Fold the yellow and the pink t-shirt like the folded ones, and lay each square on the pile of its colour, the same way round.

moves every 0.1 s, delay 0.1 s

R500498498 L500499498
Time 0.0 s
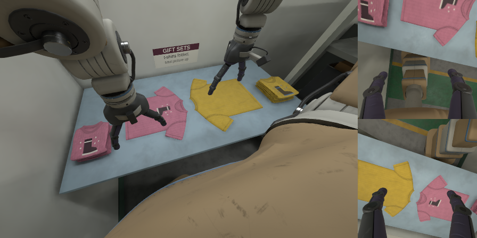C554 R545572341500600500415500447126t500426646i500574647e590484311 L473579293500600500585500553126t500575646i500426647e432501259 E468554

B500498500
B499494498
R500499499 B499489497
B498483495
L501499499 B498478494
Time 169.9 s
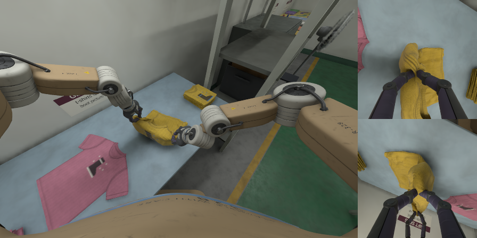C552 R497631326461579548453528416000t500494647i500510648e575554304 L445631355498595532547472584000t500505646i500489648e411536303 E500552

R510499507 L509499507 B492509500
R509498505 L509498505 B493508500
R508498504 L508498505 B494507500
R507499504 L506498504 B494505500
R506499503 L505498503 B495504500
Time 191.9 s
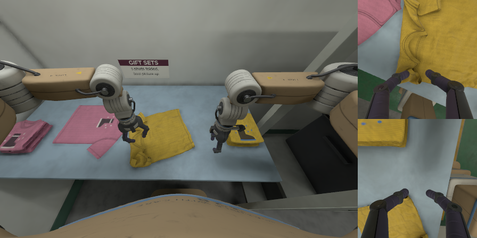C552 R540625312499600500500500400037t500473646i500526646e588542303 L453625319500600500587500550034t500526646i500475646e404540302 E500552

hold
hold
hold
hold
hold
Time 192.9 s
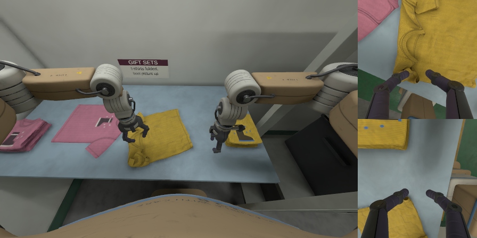C552 R539626312499600500501500400037t500473646i500526646e589541304 L453626321498600500587501549037t500527646i500474647e409539302 E500552

R470511511499493504500e472491506 L497507524500504508500e531490509
R470511510500493504500e473491504 L497508522500504508500e532493507
R472510509500493504500 L497507520500504508500e533495505
R474509508500493504500 L497507519500503508500e534500504
R476510507500493505500 L497507518500504508500
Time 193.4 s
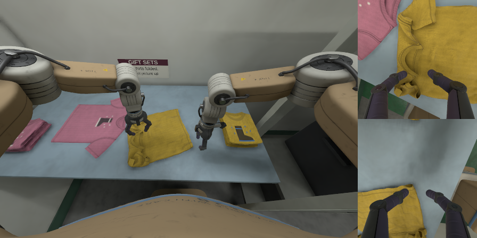C552 R524631317493600498513499401037t500473646i500526646e577538305 L451630332485599499589513544044t500530646i500470647e421536305 E500552

R478510506500493505500 L498508515500504508500
R481511505500493504500 L497508512500504508500
R483511505500493504500 L497508511500504508500
R487510504500493504500 L497508509500504508500
R490510503500493504500 L498508506500504508500
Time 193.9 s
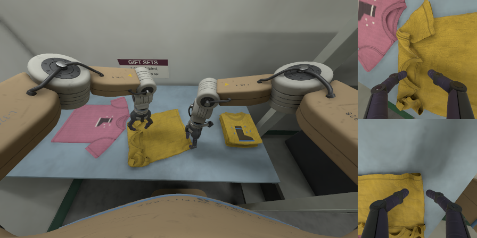C552 R513638321486599495527499404037t500473646i500526646e567544305 L449635340470595499589528536044t500531646i500470647e441541305 E500552

R493510501500493504500 L498508503500504508500
R496511500500493504500 L499508502501504508500
R499511500500496503500 L499508500
R500510499 L498508499
R500510499 L497508498
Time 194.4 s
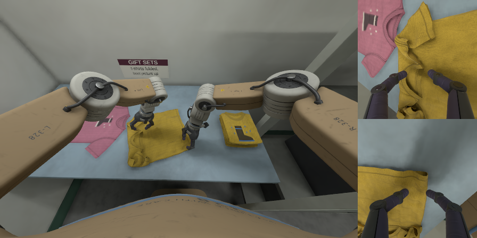C552 R510644322481598493536500407037t500473646i500526646e566548304 L448640342461592501587537532044t500531646i500470647e451548302 E500552

R499511499500500500500 L497508497
R500511498 L498509496
R500510498 L498508496
R500505499 L498504496
hold
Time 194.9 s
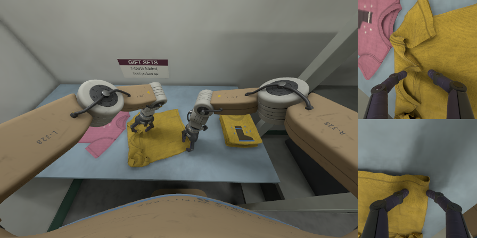C552 R510650322481598492536500407037t500473646i500526646e564552304 L447645342461592501587537532044t500531646i500470647e452552301 E500552

hold
L499498498
hold
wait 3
L499498496
hold
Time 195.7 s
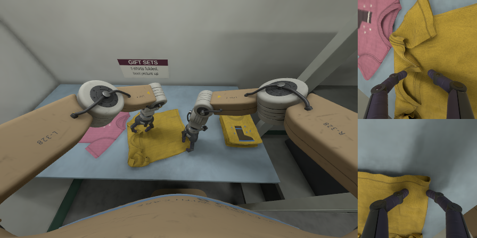C552 R510650322481598493536500407037t500473646i500526646e564552303 L447645342461592501587537532044t500531646i500470647e452552301 E500552

hold
hold
R501501499 L497499499
R501502499 L495501500
R500501498 L496501499
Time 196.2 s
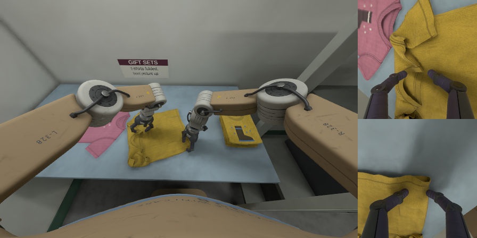C552 R510651322480598493536500407036t500473646i500526646e564553303 L447645342461592501587537532044t500531646i500470647e452552301 E500552

R500501498
hold
hold
R500501500t500504500i500495500 L495499496t500494500i500505500
R499501502 L492499495
R499501502t500504500 L491499495t500494500i500505500
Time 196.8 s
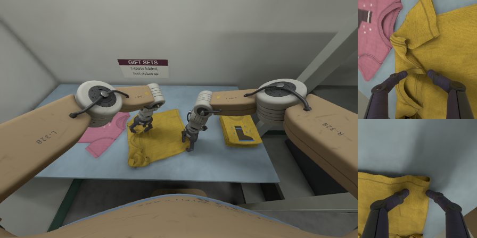C552 R510651323480598493536500407030t500477646i500523646e563553303 L444646342461592502587537532036t500526646i500473647e449552302 E500552

R499501501t500504500i500496500 L493498496t500494500i500505500
R499500501t500503500i500496500 L494498497t500494500i500505500
R499500501t500503501i500496501 L496499497t500494500i500505500
R500500501t500503501i500496500 L497500497t500494500i500505500
R500501501t500503501i500495500 L498500498t500494500i500505500
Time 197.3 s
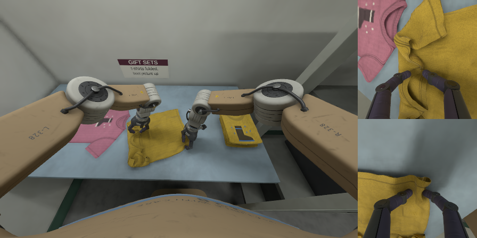C552 R509651324480598493536500407020t500482645i500519647e562553303 L442647341461592502587537532022t500518646i500480647e446551303 E500552

R500501501t500504500i500495500 L498500498t500494500i500505500
R500501500t500504500i500495500 L499500499t500494500i500505500
Rt500504500i500495500 L499500499t500494500i500505500
Rt500504501i500495500 L499500499t500494500i500505500
Ri500495500 L499500499t500494500i500505500
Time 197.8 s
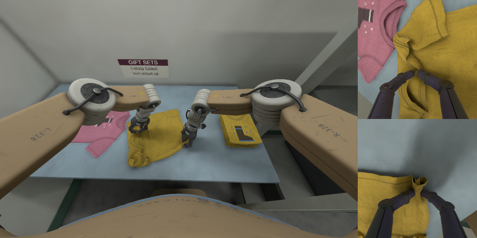C552 R509651325480598493536500407008t500489645i500512647e561553303 L442648341461592501587537532005t500508646i500487647e447552302 E500552

R501501498t500504500i500495500 Lt500494500i500505500
Rt500505500i500494500 Lt500495500i500506500
Rt500499500i500494500 Lt500495499i500507499
Rt500499500i500496499 Lt500496498i500504498
Rt500511495i500484492 Lt500486493i500518492
Rt500521490i500472484 Lt500477487i500531483
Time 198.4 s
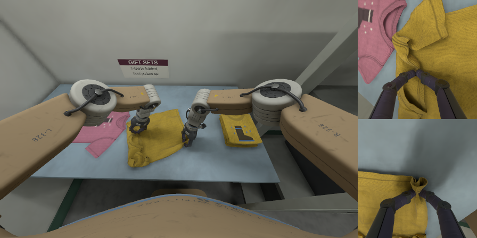C552 R509651326480598493536500407001t500490646i500508647e561553303 L442648342461592502587537532000t500505648i500489648e447553302 E500552

Rt500527485i500463475 Lt500471481i500540474
hold
hold
R501500497 L497495497500501498500
R501499496 L496491497500502496500
R501498496 L495488497500503494500
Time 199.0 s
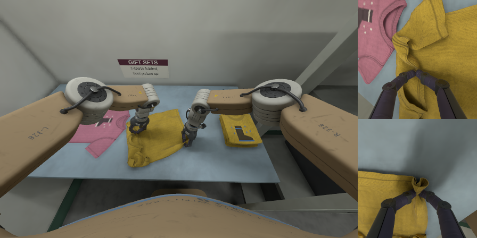C552 R509651325480598493536500407000t500492646i500508647e561553303 L441647342462593502588535531000t500504647i500489648e445552303 E500552

R501497496 L495487497500503494500
R502496497t500524487i500466478 L494486497500503494500
R502495497t500518491i500474485 L495486497501503494500
R502496497t500513495i500481491 L495487497501503494500
R501497497t500513494 L496489498500503494500
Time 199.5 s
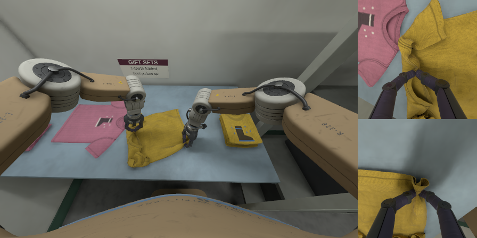C552 R510650324481598493536500407000t500491646i500508647e563552303 L439640341474596505594524526000t500504647i500489648e427541305 E500552

L498493498
hold
R501498498
L501499499500500500500
hold
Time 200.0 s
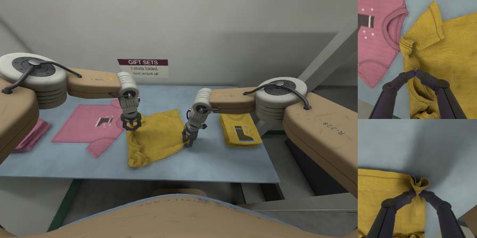C552 R510649324481598493536500407001t500491646i500509647e563552303 L438639341477597505595521524000t500504647i500489648e424539305 E500552

L500499498
hold
R502499499
hold
hold
hold
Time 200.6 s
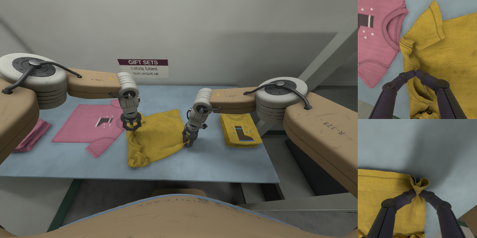C552 R510649324481598493536500407001t500491646i500509647e563552303 L438639341477597505595521524000t500504647i500489648e424540305 E500552

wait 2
R503498496500501499500 L499493498499501497500
R506498493500502499500 L498489498498502494500
R507498492501502499500 L497488498498503492500
R507498492501502499500 L497488499498503492500
R507497492500503499500 L497489499498503492500
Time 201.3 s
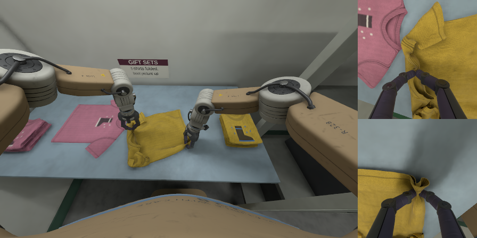C552 R512649322482598493534500406001t500491646i500509647e566552304 L437636340484599504597515521000t500504647i500489647e418537304 E500552

R507498492500503499500 L497491499498503492500
R507499492500502499500 L497493499498502492500
R507499492500502499500 L496495498498502493500
R508498491501503499500 L497497498499502494500
R508498490501503499500 L498498499500502494500
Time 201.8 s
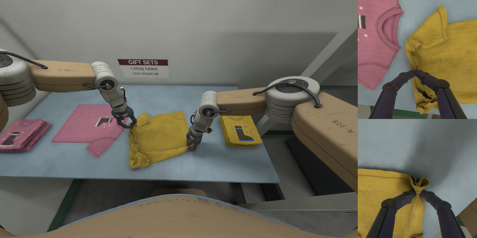C552 R516649318483598495529500404001t500491646i500509647e571551304 L436633340500600500599500516000t500504647i500489647e408534302 E500552

R509499490500503498500 L497499499501502494500
R508499490500504498500 L496500498501502494500
R508499490500504498500 L496500498501502495500
R509499490500503499500 L497500499501502495500
R510499489500503499500 L497500499501502494500
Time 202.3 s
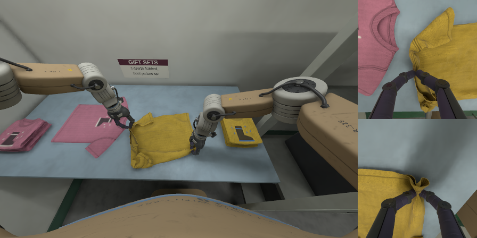C552 R519649314486599497523500403001t500491646i500509647e574552304 L434633341509600501599491513000t500504647i500489647e402535299 E500552

R509499489500504498500 L497500499501502494500
R508499490500504498500 L497500498501502495500
R508498490500503498500 L497501498501502495500
R509499490501503499500 L497501498500502495500
R509499490501504499500 L497501499500502495500
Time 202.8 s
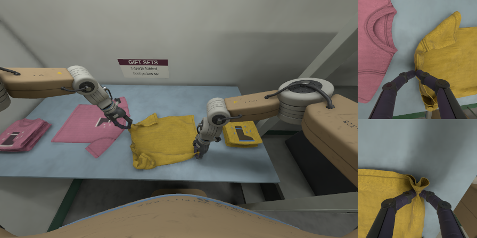C552 R524649309489599498517500401001t500491646i500509647e578552304 L433634341519598502598481509000t500504647i500489647e396537297 E500552

R508499490500504499500 L498501499501502494500i500539475
R507499490500503499500 L498502499501502494500
R507499490500503499500 L497503499500502494500
R507499490500504499500 L498504499500502495500
R507499490500504499500 L498506498501502495500
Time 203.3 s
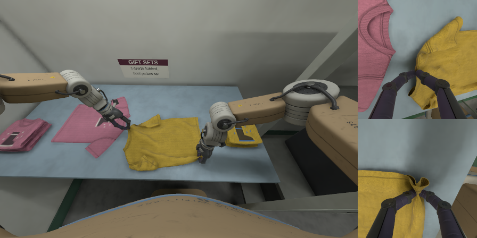C552 R528649304490600499511500401001t500491646i500509647e581553303 L431636341530596501595470505000t500504647i500489647e393539295 E500552

R507498490500503499500 L498506498501502495500
R506498490500503499500 L498507499500502494500
R506499491500504499500 L499508499500502494500
R507500491499504499500 L499509499500502495500
R507499490500503499500 L498509499500501495500
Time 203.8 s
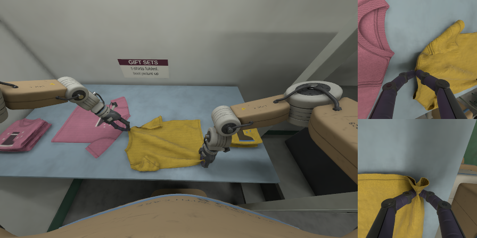C552 R530649300492600500504500400001t500491646i500509647e583553303 L430640341539592500592461501000t500504647i500489647e392544294 E500552

R506499490500503499500 L499509499501501495500
R505499491500504499500 L499508498501502495500
R503499494 L499504498
hold
L501499499
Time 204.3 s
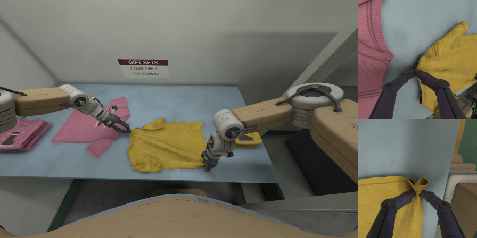C552 R533649296494600500498500400001t500491646i500509647e584554302 L429645341547588499588453498000t500504647i500489647e393549293 E500552

hold
hold
L500500498500500502500
L499502498500500503500
L498503498500500505500
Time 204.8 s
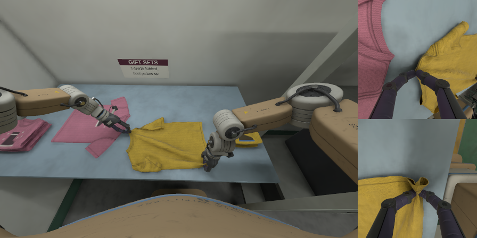C552 R533649296494600500498500400001t500491646i500509647e584554302 L429646341545589499589455498000t500504647i500489647e393549294 E500552

L498503497500500505500
hold
hold
L500498499
hold
Lt500472482i500538475
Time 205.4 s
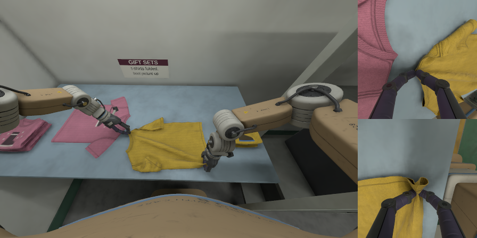C552 R533649296494600500498500400001t500491646i500509647e584554302 L428647340541591499591459498000t500504647i500489647e394549294 E500552

Lt500484489i500527485
Lt500507497i500502496
L500498498t500521499i500483500
Lt500524500i500477501
Lt500520500
Lt500508500i500491500
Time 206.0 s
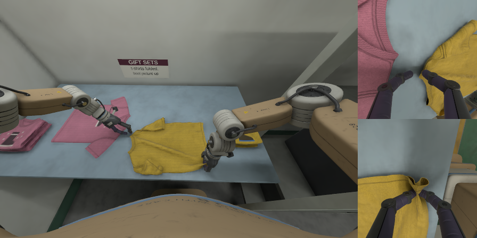C552 R533649296494600500498500400001t500491646i500509647e584554302 L428647340541591499591459499028t500523646i500478647e393549294 E500552

hold
L501498499
hold
L500498499
L500497498
L500496498500499501500
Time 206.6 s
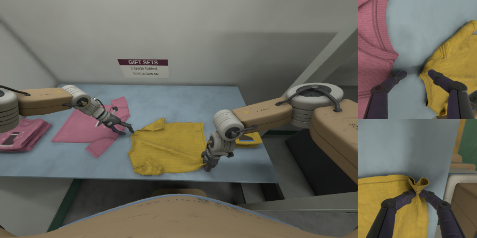C552 R533649296494600500498500400001t500491646i500509647e584554302 L427647340541591499591459498045t500531646i500470647e394549294 E500552

L500492498500497503500
L499488497500495505500
L499482497500494506500
L500478495500494506500
L500477495500494507500
